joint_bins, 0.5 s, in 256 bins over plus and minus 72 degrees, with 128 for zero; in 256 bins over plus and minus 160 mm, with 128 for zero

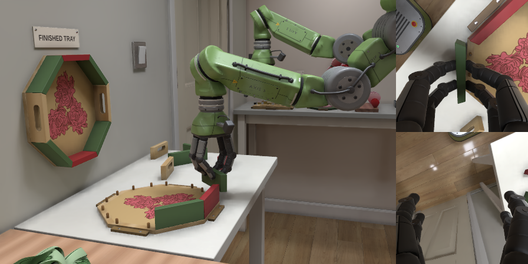R joints 4 -21 84 55 110 160 36, 474 -223 203, 0 0 -100, 34 94 0, 126, tips 18 -74 147, 18 74 147, -18 74 147, -18 -74 147. L joints 17 -1 35 74 128 137 -24, 483 325 65, 0 0 -100, 70 71 0, 7, tips 19 9 146, 18 -13 146, -18 -12 146, -18 11 146. Torso joints 763. Base. Camera 187 1211 351, 34 -92 -20, -94 -35 -2

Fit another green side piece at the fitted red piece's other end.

128 128 128 128 128 128 128 255 128 128 128 128 128 128 128 128 128 128 128 128 131 134 124 124 134 123 126 0 128 128 128 128 128 128 128 128 128 128 128 128 128 128 128 128
